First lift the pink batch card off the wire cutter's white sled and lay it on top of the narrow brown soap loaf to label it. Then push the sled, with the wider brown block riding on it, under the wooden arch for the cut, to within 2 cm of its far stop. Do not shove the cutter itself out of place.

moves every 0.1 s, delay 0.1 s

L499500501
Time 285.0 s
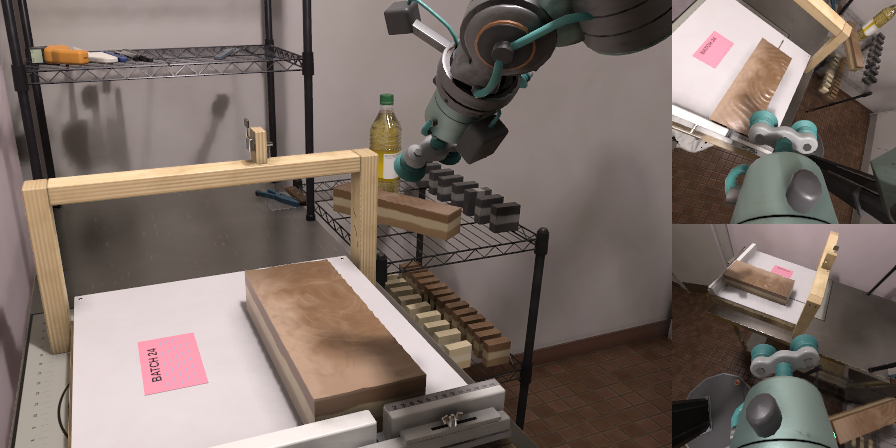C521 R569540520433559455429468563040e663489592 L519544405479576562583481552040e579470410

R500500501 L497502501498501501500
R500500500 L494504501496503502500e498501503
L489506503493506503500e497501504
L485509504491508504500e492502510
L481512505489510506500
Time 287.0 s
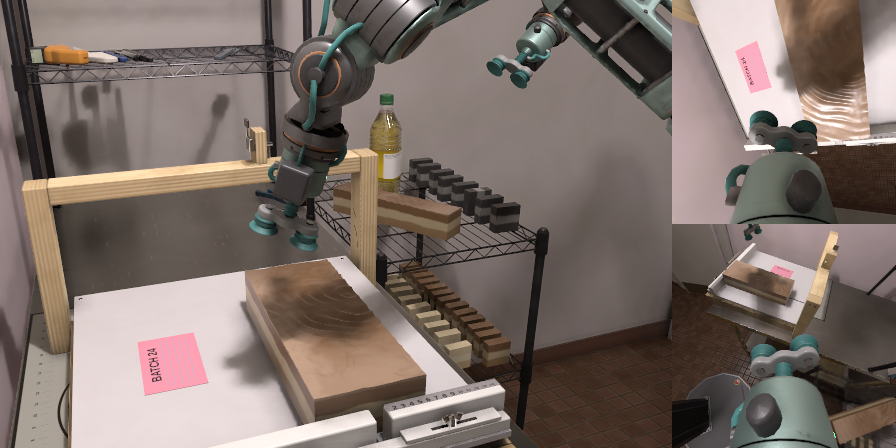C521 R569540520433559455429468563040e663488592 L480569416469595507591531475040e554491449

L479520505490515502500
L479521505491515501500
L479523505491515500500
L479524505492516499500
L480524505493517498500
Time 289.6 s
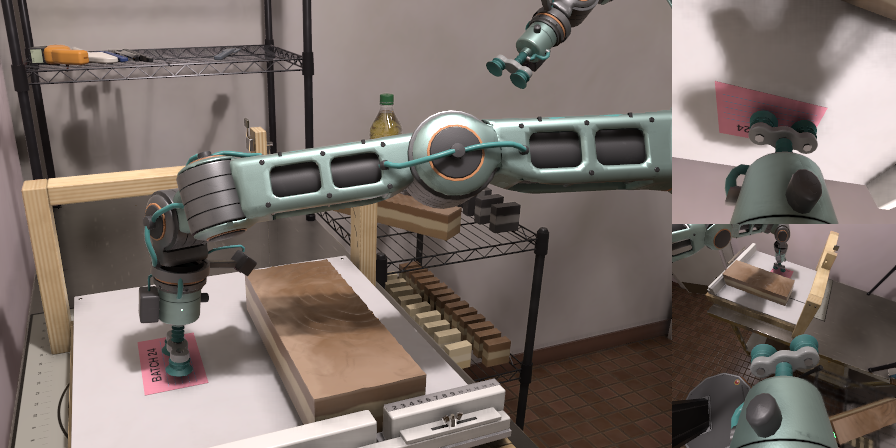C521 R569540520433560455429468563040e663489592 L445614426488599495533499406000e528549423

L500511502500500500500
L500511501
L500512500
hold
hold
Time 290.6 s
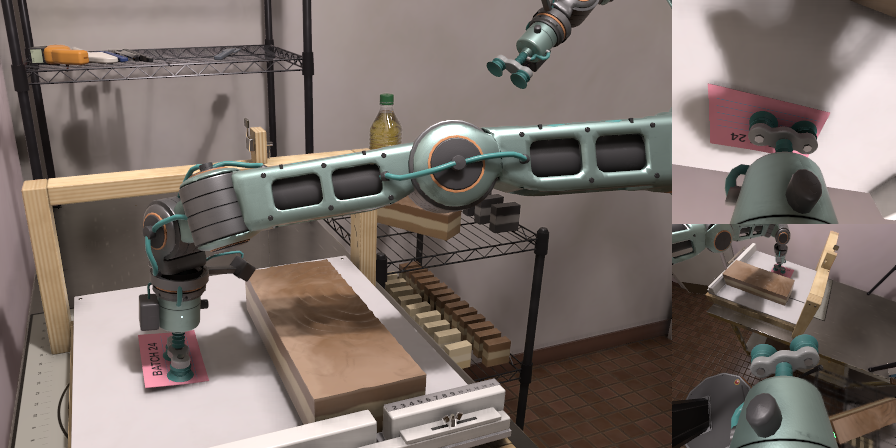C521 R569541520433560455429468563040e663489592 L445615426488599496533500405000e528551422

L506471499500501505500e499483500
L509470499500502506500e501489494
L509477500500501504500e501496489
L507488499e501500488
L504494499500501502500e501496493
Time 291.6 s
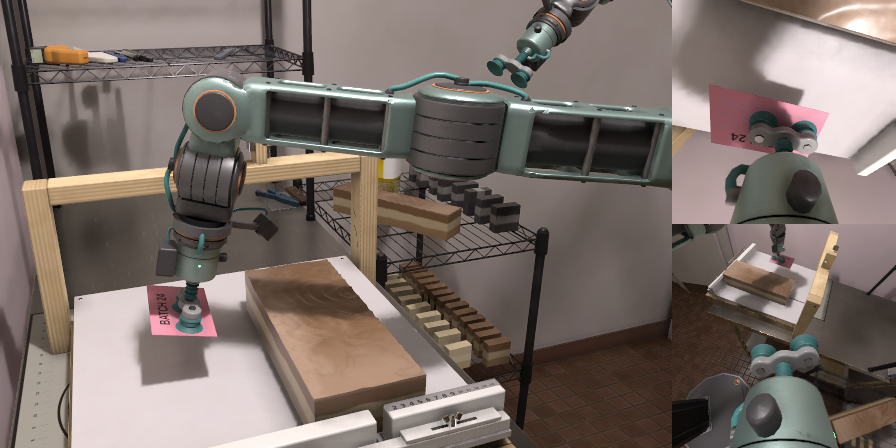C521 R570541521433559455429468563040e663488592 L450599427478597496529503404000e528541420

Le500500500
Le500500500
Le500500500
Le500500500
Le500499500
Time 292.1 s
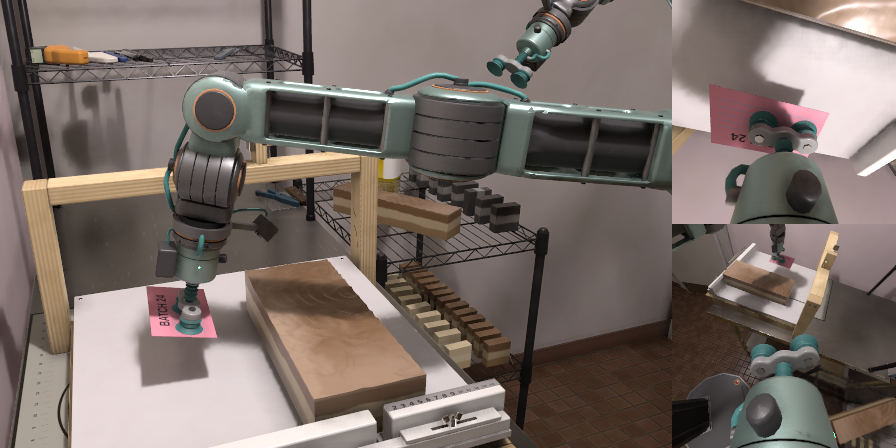C521 R569540520433559455429468563040e663489592 L450599426478597496529503404000e529541420

Le500500500
L499499500
L499491500501501500500e500498503
L498482500502502500500e500493507
L499475500503502499500
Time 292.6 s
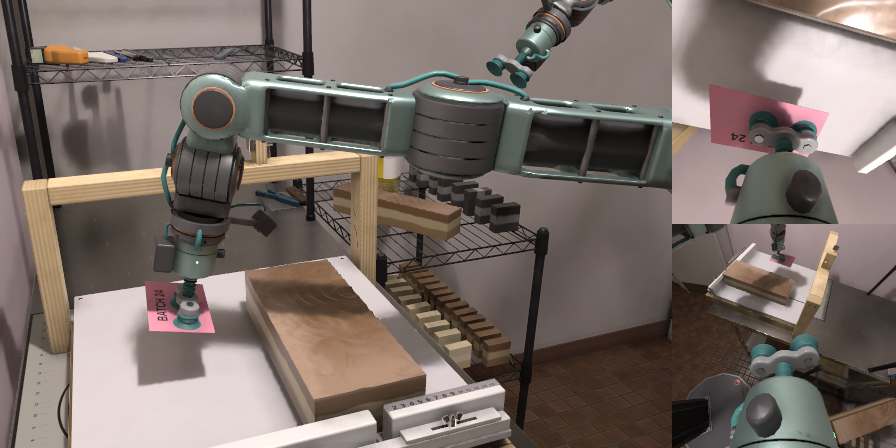C521 R569540520433559455429468563040e663489592 L449597426477597497528504404000e529540421

L501472502503503498500
L505476505502504499500e504477521
L508482507501504501500
L509482509499503503500
L510483509499502504500
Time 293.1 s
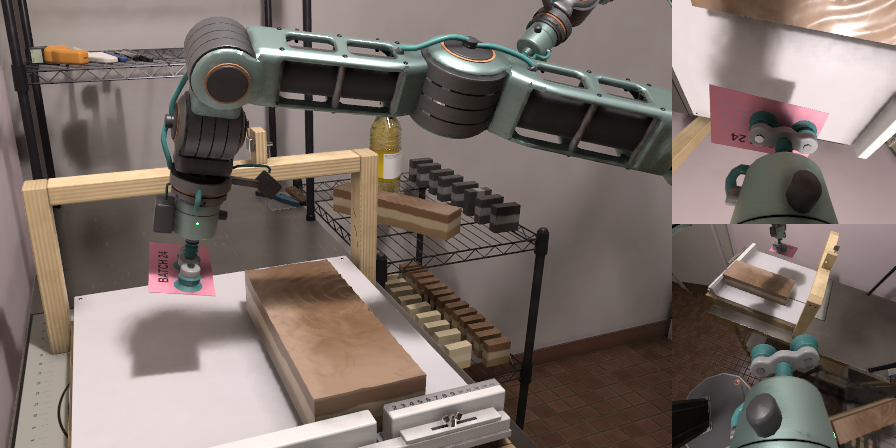C521 R569540520433560455429468563040e663489592 L451584428477597502522508403000e530530432

L510484508500502504500e511486537
L509487505500502503500e510486526
L506494502
hold
hold
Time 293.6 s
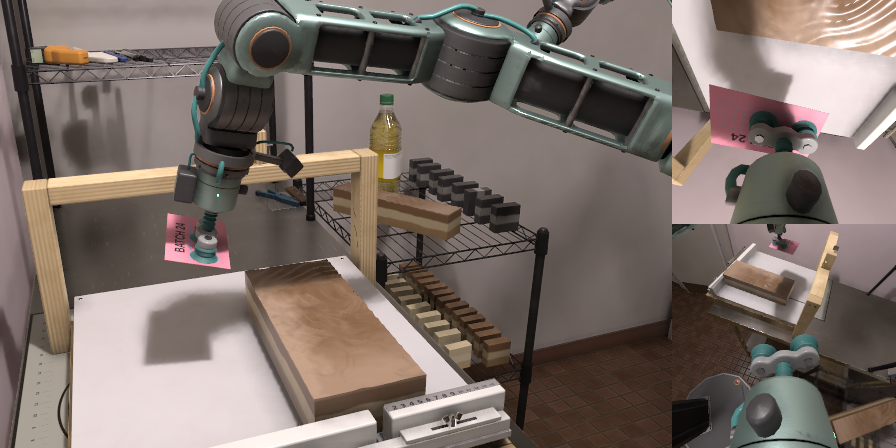C521 R570540520433559455429468563040e663489592 L456578431472596503519508402000e535524449

hold
hold
hold
Le502493499
L500500500500501500500e505484498
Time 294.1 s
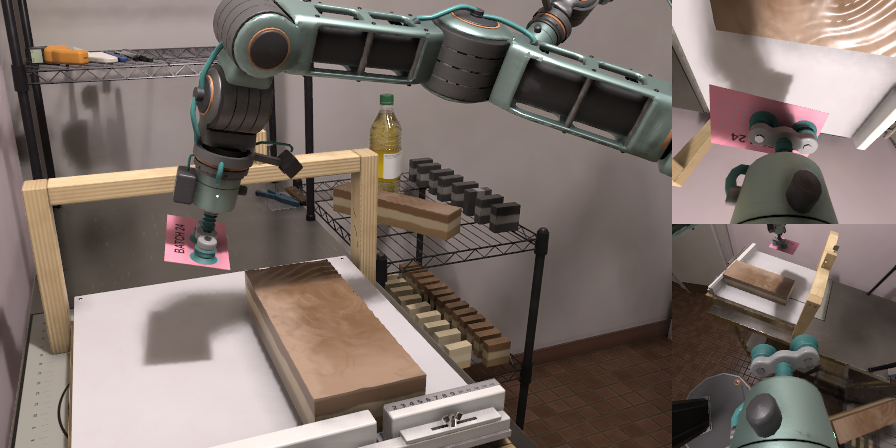C521 R569540520433559455429468563040e663489592 L456578431472596503519508402000e535524449

L500500500e507478497
Le508477495
L501500500e508477494
L501501500e508478492
Le508479490
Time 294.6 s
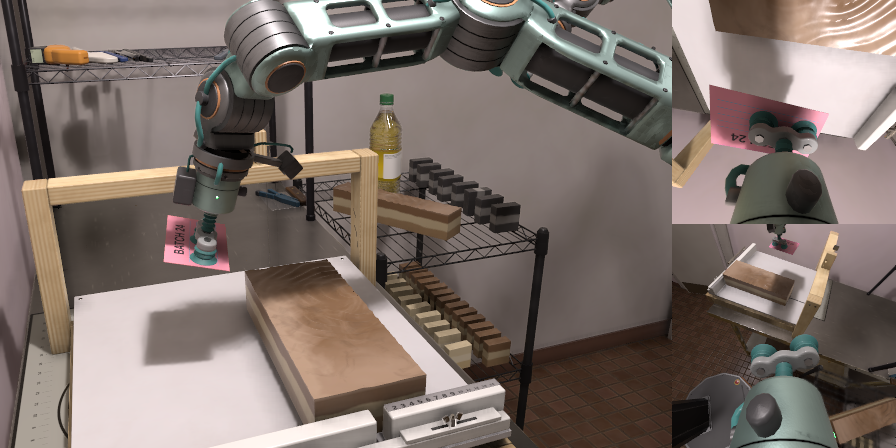C521 R569540520433559455429468563040e663489592 L456578431472596503518508402000e539513446

Le508480488
L500500501e508481486
Le507484485
L500500500499500500500e506486484
Le504489484
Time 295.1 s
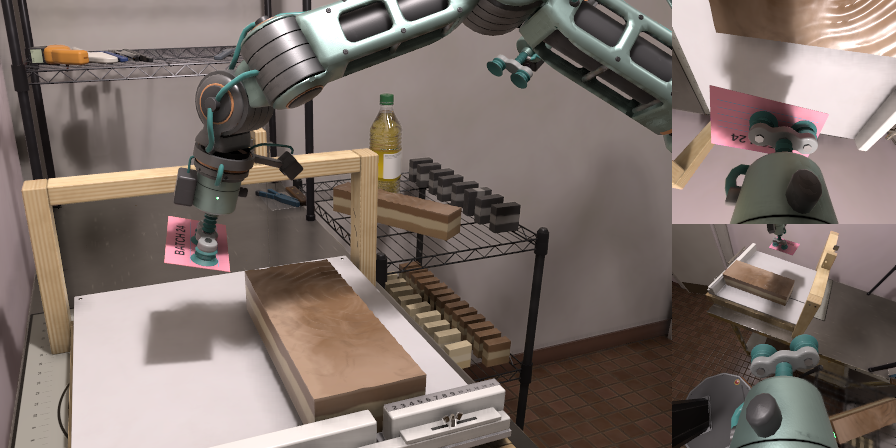C521 R569540520433559455429468563040e663489592 L456578431472596503518508402000e543503439

L500500500500500500500
hold
hold
R501500502502498500500 L507497504500501500500
R502500505505495500500 L516494509500503501500
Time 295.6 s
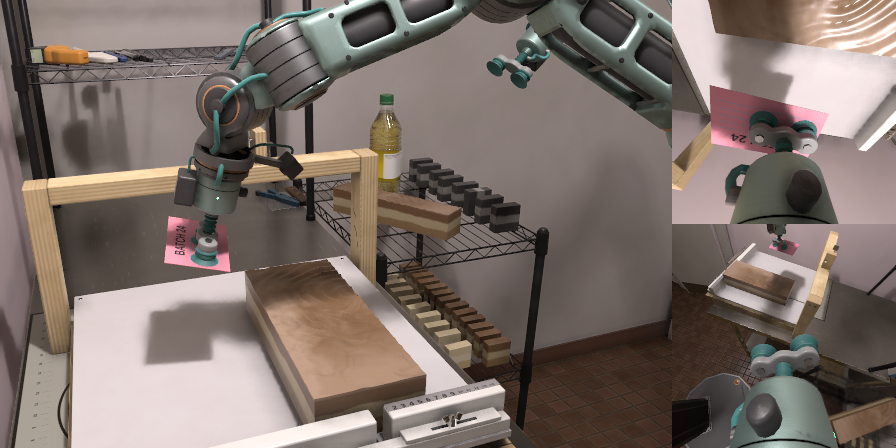C521 R569541520433560455429467562040e663489592 L456578432473596503518508402000e544500435

R504500508508492500500 L526490516500505502500
R506501510510490500500 L534487521501506501500
R507501512512489500500 L538486524501507501500
R506501512513487499500 L540486525501508502500
R505502511513487499500 L541486526501509502500
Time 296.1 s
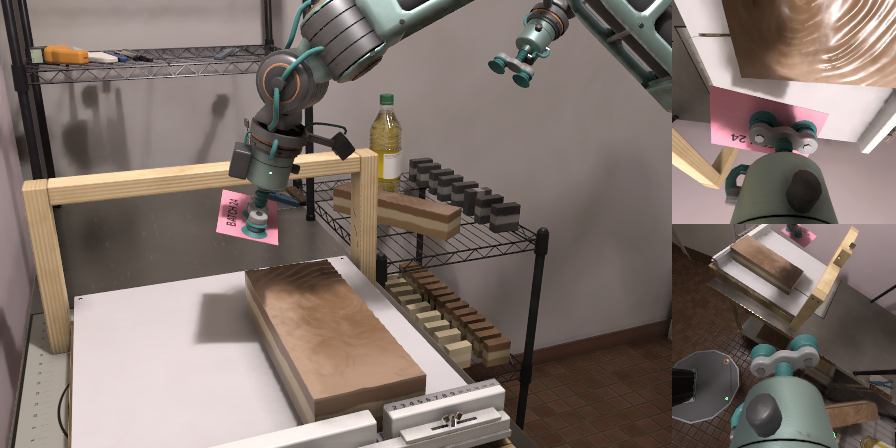C521 R572541525441568456420458542040e666488592 L473572442470595507506509401000e556488442

R505502511513488499500 L540487527501509501500
R506502512513487500500 L540489529500509501500
R506501512513487500500 L539490530500509501500
R506501513513488499500 L539491531501509501500
R505501512513488499500 L538492532501509501500
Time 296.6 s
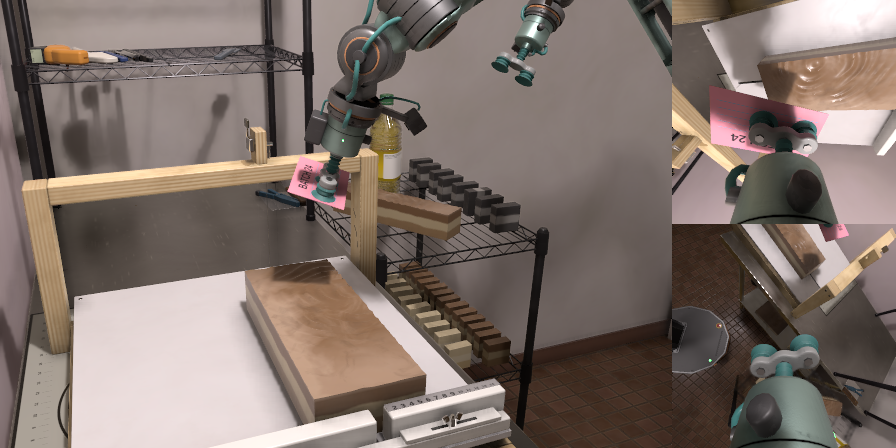C521 R575542532452579461413452510040e668485589 L495566457468594513489510401000e575476452

R505501511513487500500 L537493532500510501500
R505502511513487500500 L537494534500510501500
R506502512513488500500 L537495535500509501500
R506501513513488499500 L536496535500509501500e532494508
R505501512513487499500 L536498535500510501500e526491495
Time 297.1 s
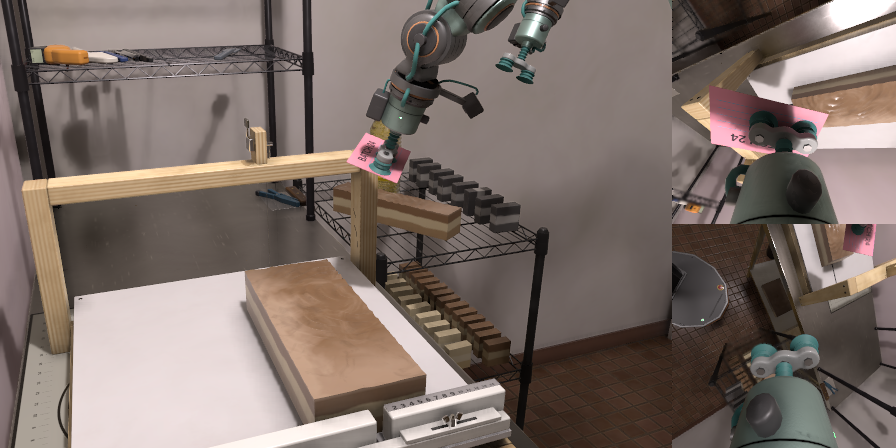C521 R578543539461587471414454478040e670480584 L516563475468593518472509404000e595471461

R505501511514487500500 L534499536500510501500e519489485
R505502510514488500500 L533500536500510501500e513490482
R504502510513488499500 L532501537500510500500e508493483
R501504508513488499500 L532502538500510500500e502495485
R498505505513487500500 L531503539500510501500e496496488
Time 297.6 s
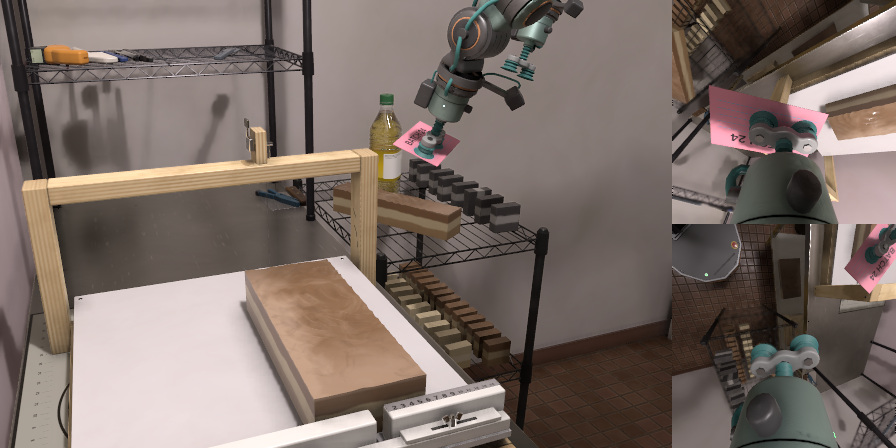C521 R581544545468593485423465447040e671475576 L535563495470592524454508411000e605466455

R495508501513487500500 L530504540499510501500e491498491
R492510497513488500500 L529504539499510501500e487501495
R488511494513488500500 L527504535500509501500e486502498
R487512493513488499500 L523503531500508501500e486503501
R486513492513487500500 L517503523500506500500e487504501
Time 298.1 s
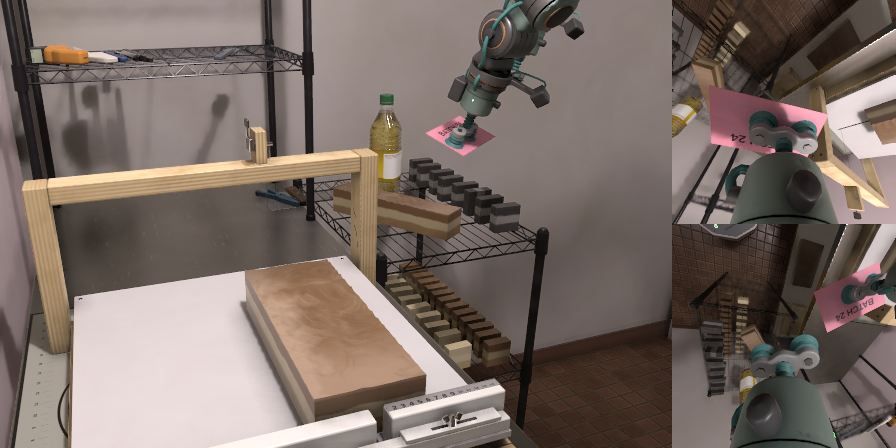C521 R577549544470595501439481423040e664470565 L551565516472592528439506421000e601466451

R486512492513487500500 L511502514500504500500e488503500
R488511492512489500500 L506500507e492501499
R490510493510491500500 L503500503
R492507495508493500500
R495504497505495500500
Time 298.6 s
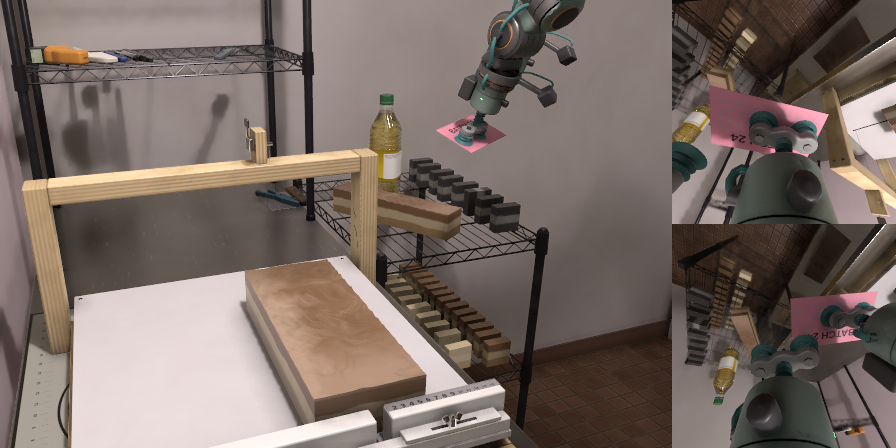C521 R570555540469594515456500410040e653468552 L556565522474592529435505424000e596467452

R498503498502497500500
hold
hold
hold
hold
R497506500500500500460
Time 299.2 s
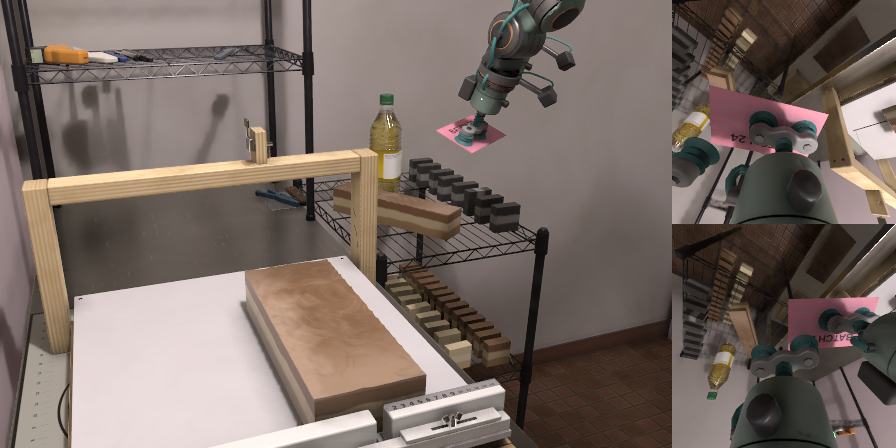C521 R569556539469593517459503409040e651469549 L556566522474592529435505424000e596467452

R494512500
R493514500
R494514500
R495512501
R497510502
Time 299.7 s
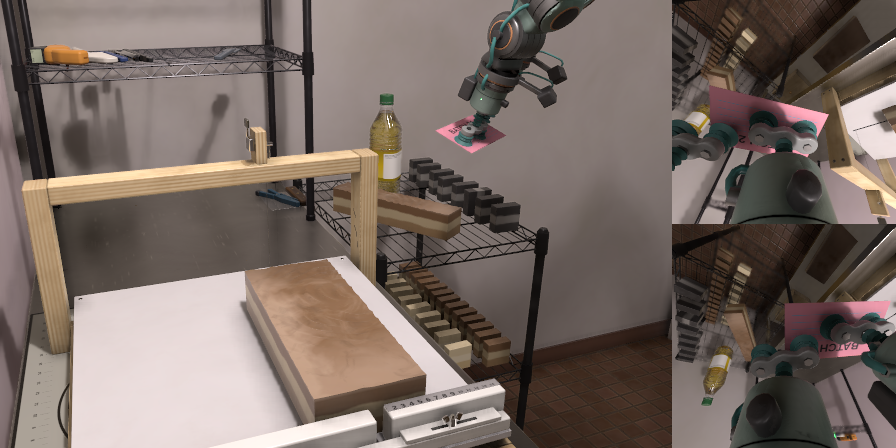C521 R566563539469593517460503409000e646471549 L556566522474592529435505424000e596467452

R498509503
R498508503
R498505502
hold
R501498499501500499500
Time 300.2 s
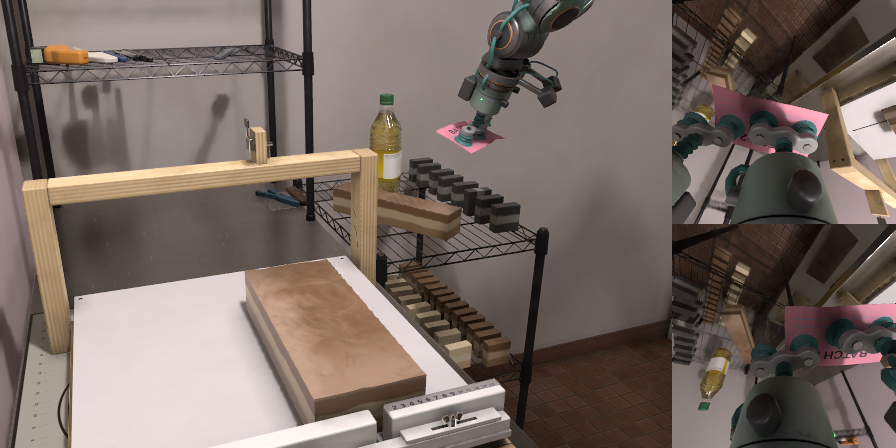C521 R565566541468593516460502408000e643472550 L556566522474592528436505424000e596467452

R502495498
R502495498
R501495498
hold
hold
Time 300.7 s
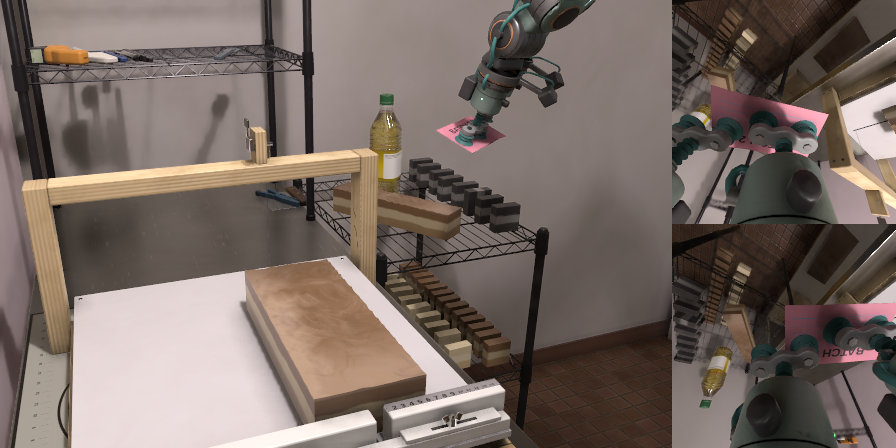C521 R565564540469594517460503408000e644472549 L556565522474592529435506424000e596467452

hold
R501499500
hold
hold
hold
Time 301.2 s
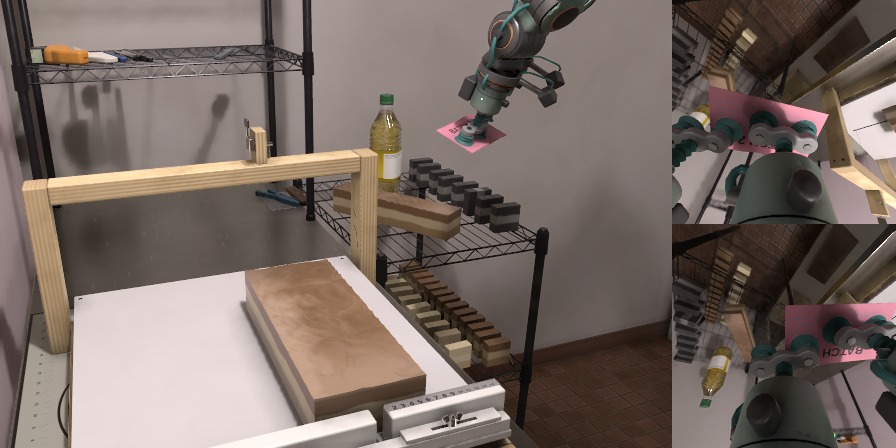C521 R566564540469594517460503408000e644472549 L556565522474592529435505424000e596467452

hold
hold
R500500500
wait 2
L500500500500500500530
hold
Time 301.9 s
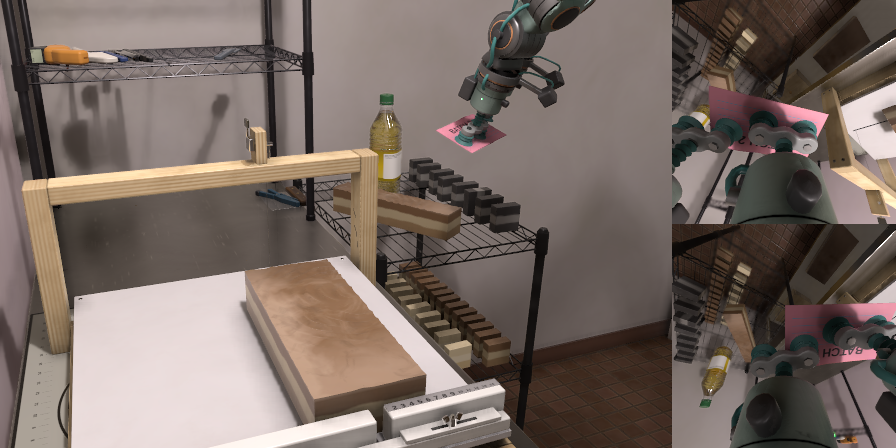C521 R566564540469594517460503408000e644472549 L556566522474592529435505424000e596467452

hold
hold
hold
hold
hold
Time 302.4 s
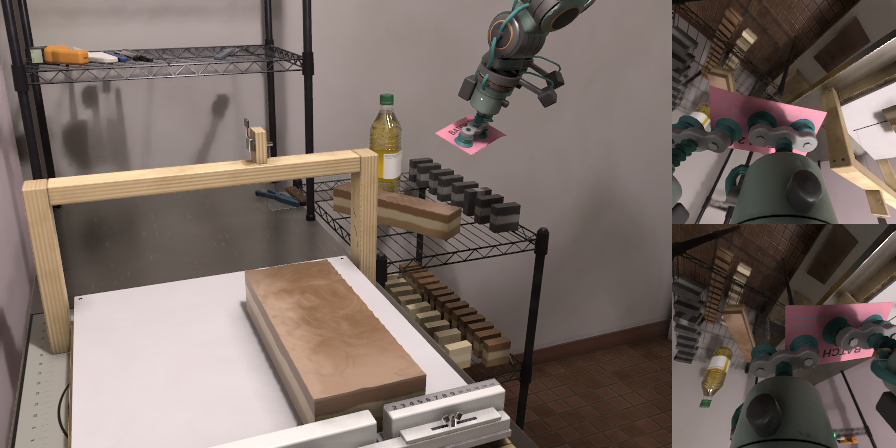C521 R566564540469594517460503408000e644472549 L556566522474592529435505424040e596467452

hold
L500497498
L500492495
R501501504500501500500 L496489487499501500500
R504503511499502500500 L489488476498501501500
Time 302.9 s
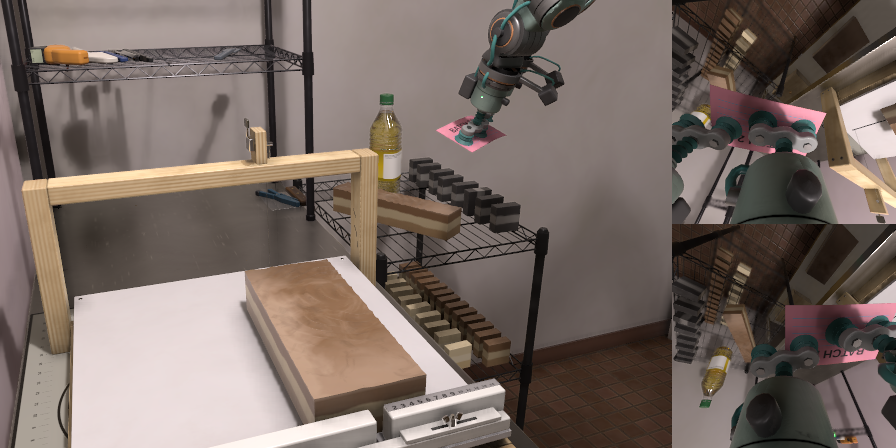C521 R566564540469594517460503408000e644472549 L556564521474592529435505424040e597467450

R507506521498504500500 L482492467497501502500
R508510530497507501500 L475496461496502502500
R505513533496511501500 L471500459496502502500
R500514530495514502500 L470501457495502502500
R495513525495516503500e495512521 L470500456495502503500
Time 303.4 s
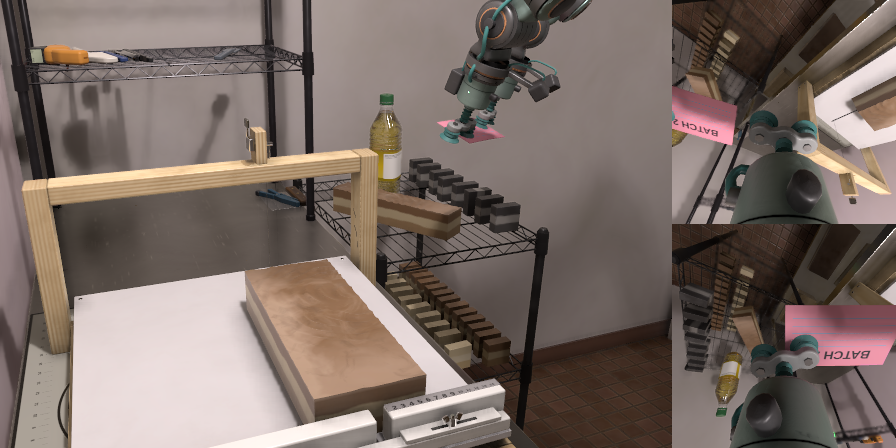C521 R569568552469594515450497413000e647474559 L545561503472593525433499426040e595464438

R493513522495517503500 L470500455495502503500
R493512519495517504500 L471500457495502503500
R493511519495516504500 L471501457495502503500
R493512520495516503500 L471502457496502502500e486504476
R493512520494517503500 L471503457496502502500e484506473
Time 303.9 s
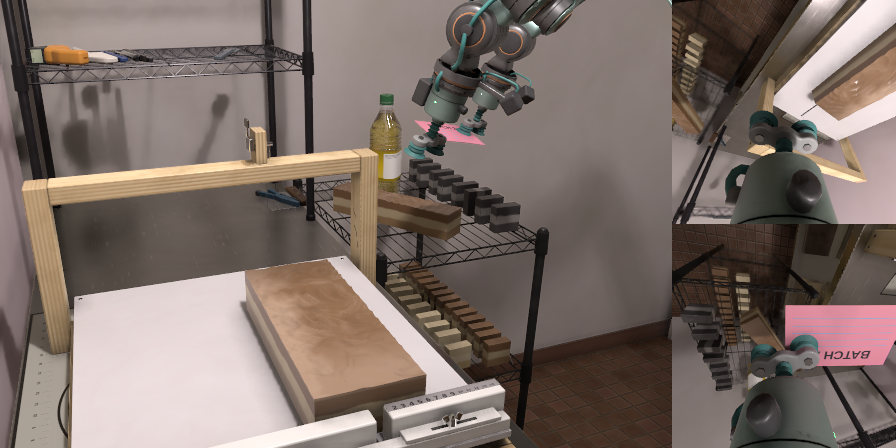C521 R565575564467593514427484433000e644480570 L528561479468593518430489429040e591464427

R492513519494517503500 L471506456496503502500e486506476
R492514520495517502500 L472507455497504502500
R493515521495516502500 L474508456497504502500
R492516522494516501500 L475510456497504501500
R492518522494517500500 L475512457498504501500
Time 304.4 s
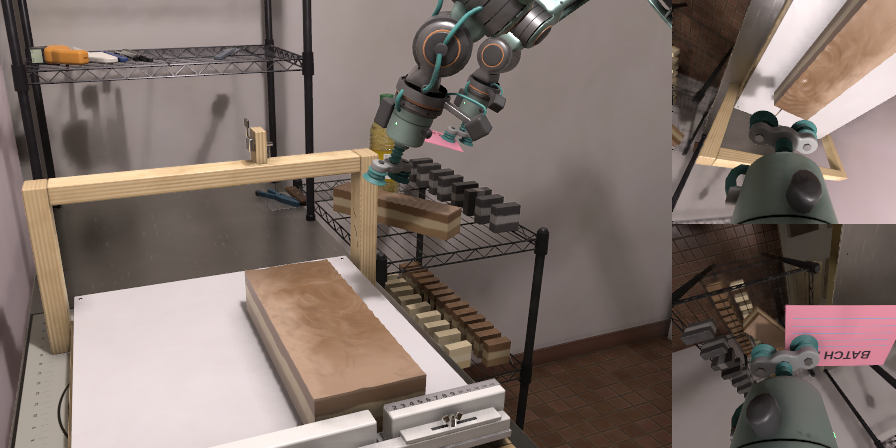C521 R561583575466593515412474461000e641488577 L512564454466593514426483435040e583468414

R492521523495517499500 L475514457499505501500
R492522524495517498500 L476516456499505500500
R492523524494517497500 L477517455499505500500
R492524525494516496500 L477518456500506500500
R492525526494516495500 L478518456500506500500
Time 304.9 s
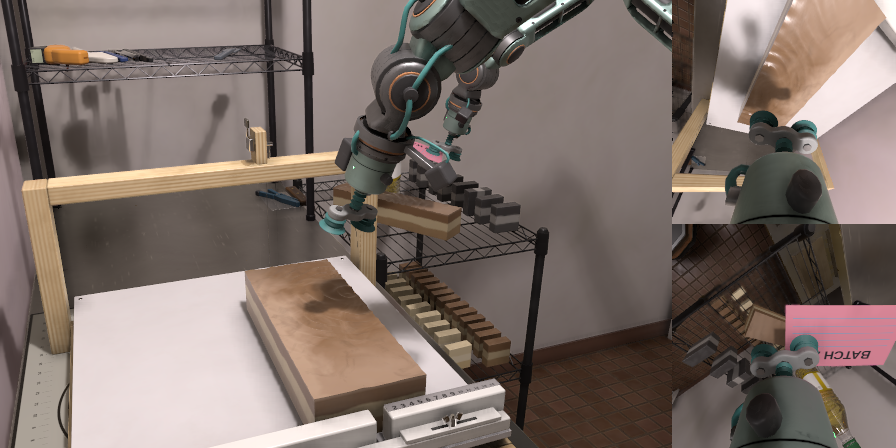C521 R557594588472595514404473495000e634498583 L498572430467593515420481443040e574475402

R492527526494516495500 L479519456501506500500
R492527526494516494500 L483519455502506500500e486518482
R492526525494515494500 L488520453505506500500e487516487
R493523522495513495500 L494520452508507500500e487517486
R495519518496511496500 L500519452510507501500e488521480
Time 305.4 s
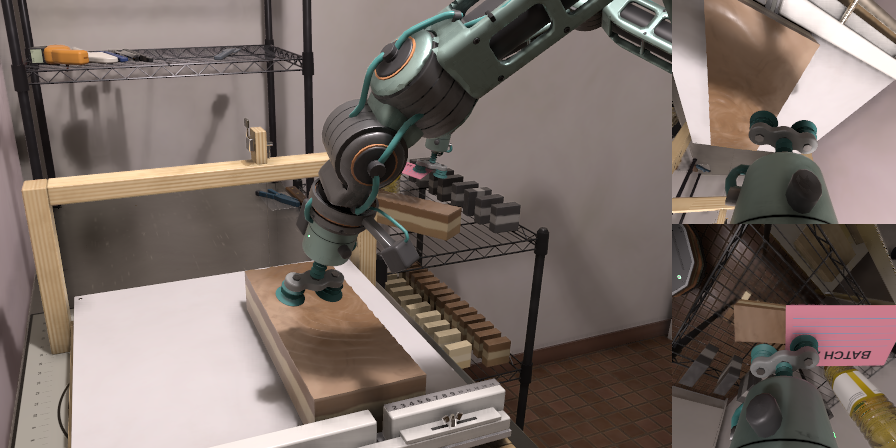C521 R552609603485599509405483526000e624514586 L488583405470593523414484452040e566485392

R497513512497508497500 L505520452512507501500e489526474
R498508507498504498500 L507521454512507500500e489532472
R499503503499502499500 L507523460510506500500e489534474
R500501501500501499500 L505522471507504500500e491530479
L503519484
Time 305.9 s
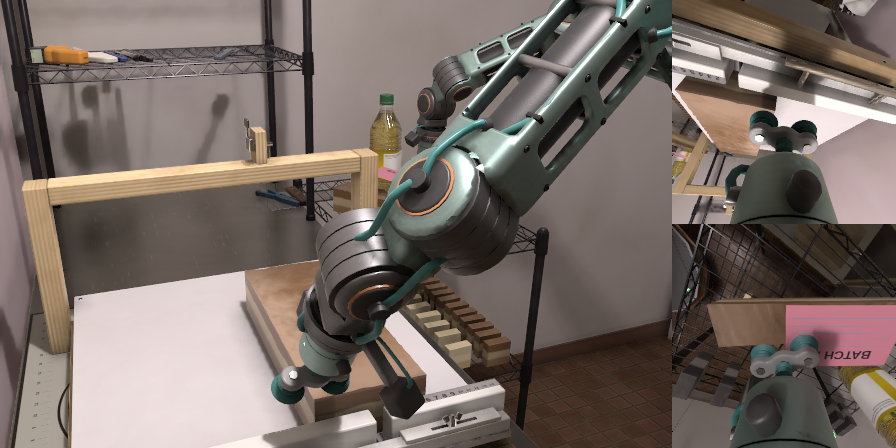C521 R550615609490599505409489539000e619523586 L489595380475586544408493462040e559500379

R501501501 L501513493
R501501501499500499500 L501506498
R501500501 L501501500500500500500
L500500500
hold
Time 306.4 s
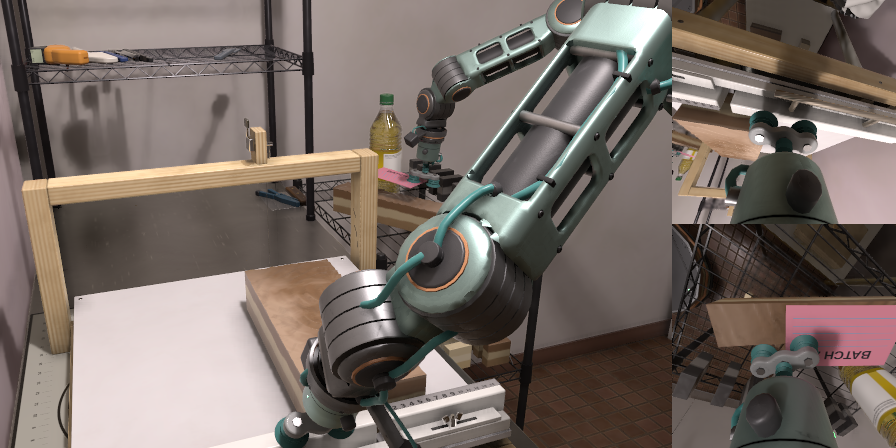C521 R550615609491599505409490539000e619524586 L490601375476585547407494463040e557506375

hold
R500500500
hold
hold
R499507500499500498500
R498514501498500496500
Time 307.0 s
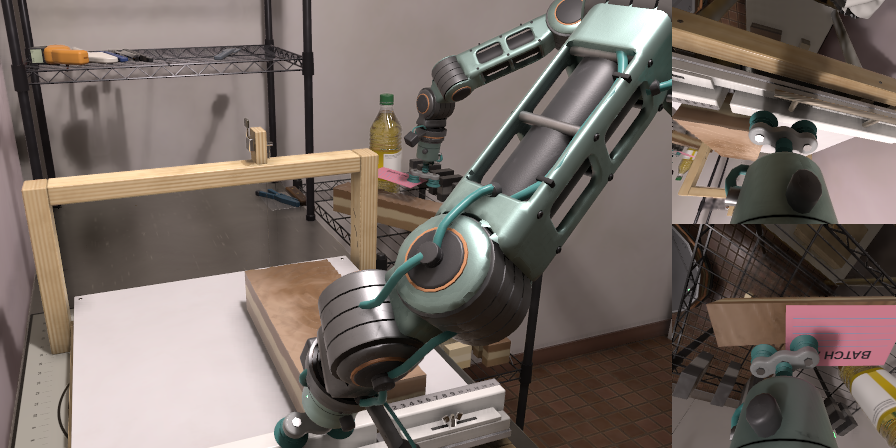C521 R550616609491599505409490539000e619524586 L490601375476585547407494463040e557506375

R497518501498500496500
R497519501498500496500
R499515501
R500511500499500498500
R501509500500500499500
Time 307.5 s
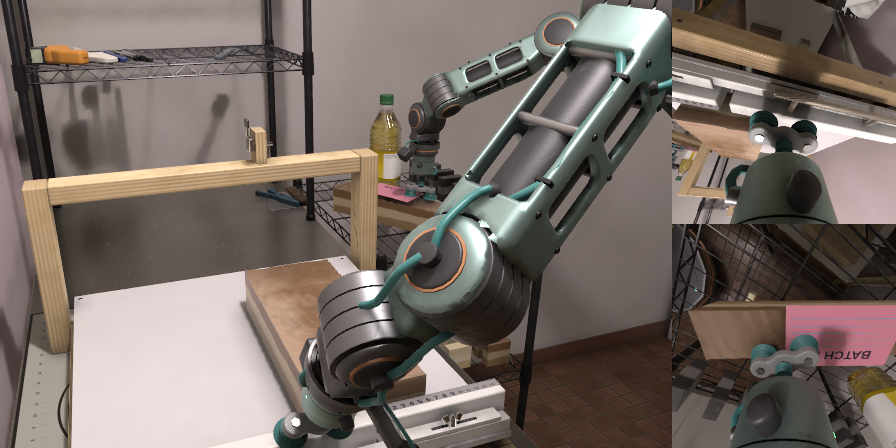C521 R549624609497600502408496539000e613532583 L490601375476585547407494463040e557506375

R500507500500500500500
R500504500
R500504500
hold
hold
R500504500500500500530
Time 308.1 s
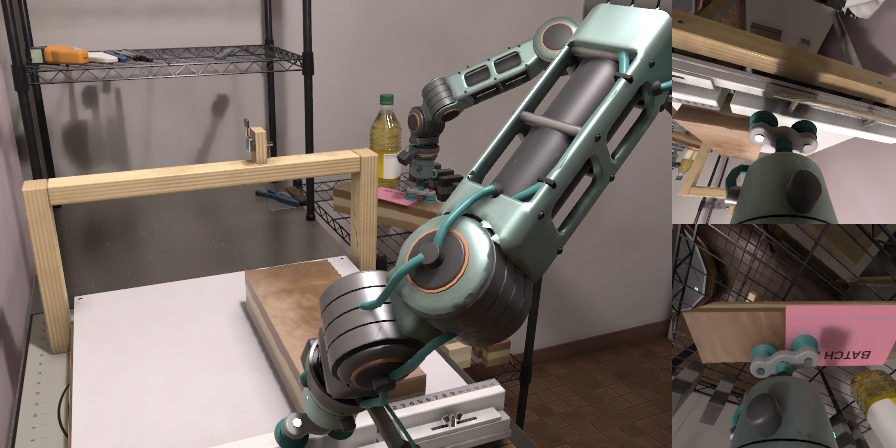C521 R549626609497600502408497539000e613535582 L490601375476585547407494463040e557506375

hold
hold
R500502500
hold
hold
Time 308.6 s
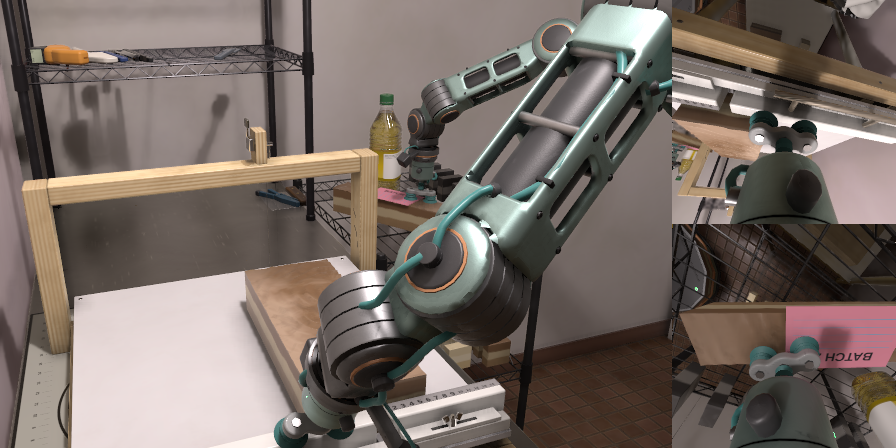C521 R549627609498600502408497539040e613535583 L490601375476585547407494463040e557506375

hold
hold
R500497500
R500490500500500501500
R502480499501500502500
R505471497502500504500
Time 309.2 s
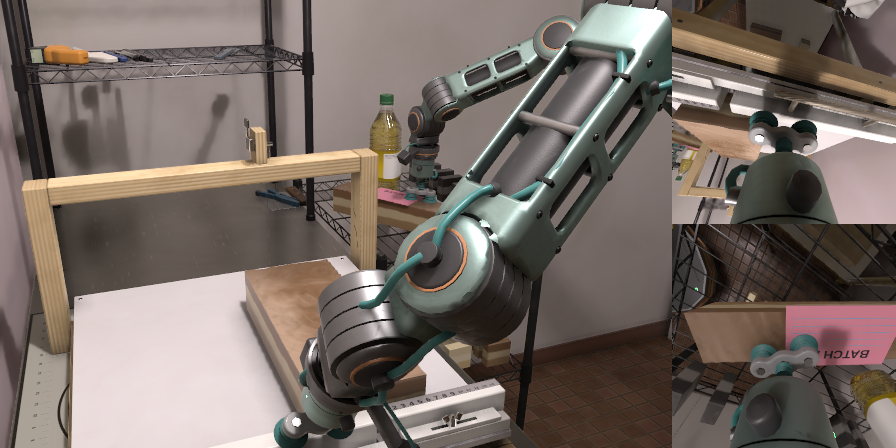C521 R549625609497600502408496539040e613533583 L490601375476585547407494463040e557506375

R507468496503500505500
R508473496503500505500
R506483497502500504500
R503492499501500502500
hold
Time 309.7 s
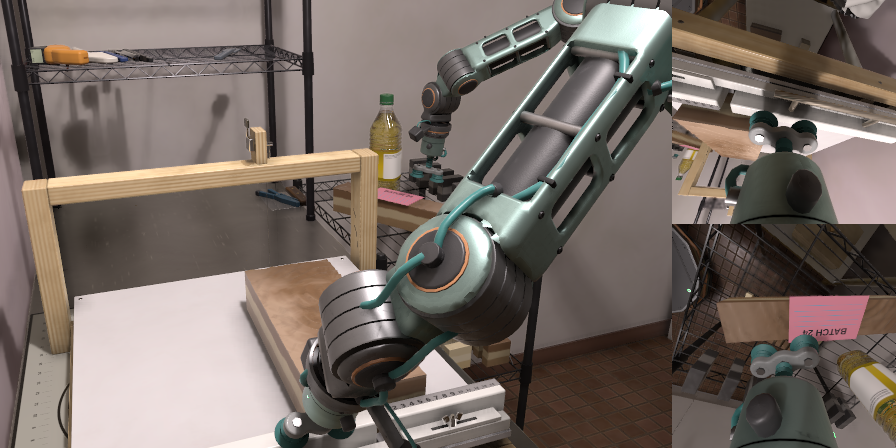C521 R552611607489599507409487539040e622519587 L490601375476585547407494463040e557506375

R500500500500500500500
hold
hold
R500500500
R500500498499501500500
